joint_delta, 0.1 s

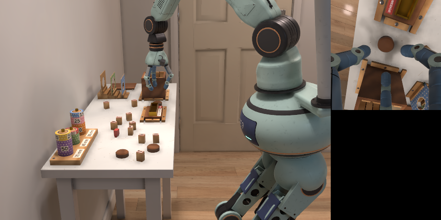R joints 47 34 104 11 37 -34, 318 -368 89, 1 0 -100, 93 -37 0, 54, tips 0 -35 146, 30 17 147, -30 18 147. Torso joints 265. Camera 489 1165 501, -12 -94 -32, -99 14 -2

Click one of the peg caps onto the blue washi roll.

R500536501505462492501t500500500i500500500m500500500
